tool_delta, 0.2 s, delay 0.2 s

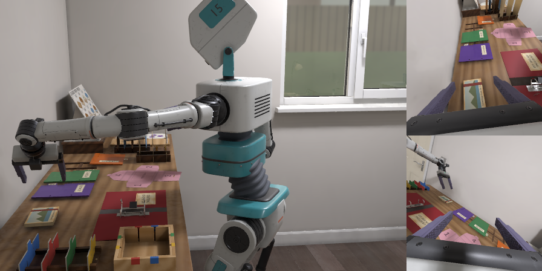R -174 349 1935, -89 17 -42, -45 -29 84, 128. L -529 449 1434, -12 73 67, 98 0 18, 114. Base. Camera 602, 0 21 98, 100 0 0

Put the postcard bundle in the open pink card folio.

R500500500 L444487543500500500499 B500500500
